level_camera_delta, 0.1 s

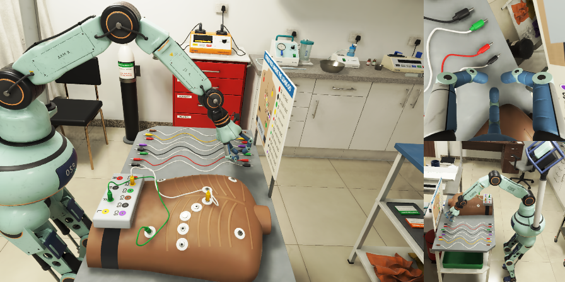R 141 571 884, 49 87 -1, 44 -26 -86, 25, tips 0 -21 133, 18 10 133, -18 10 133. Base. Camera 631, 3 50 86, 100 -6 0

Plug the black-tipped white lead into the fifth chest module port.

R509520508501500499501t500500500i500500500m500500500 B500500500
